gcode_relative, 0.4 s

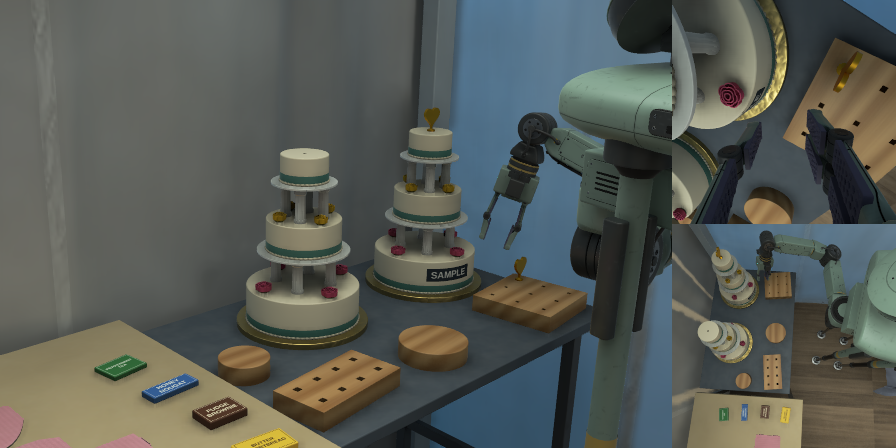R 692 -180 151, 15 23 -96, -71 -65 -26, 44. Base. Camera -648 1083 727, 81 -51 -30, -53 -85 2

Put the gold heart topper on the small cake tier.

G91 G1 X-3.1 Y-31.6 Z-16.4 A4.4 B9.1 C-22.5 S44.1
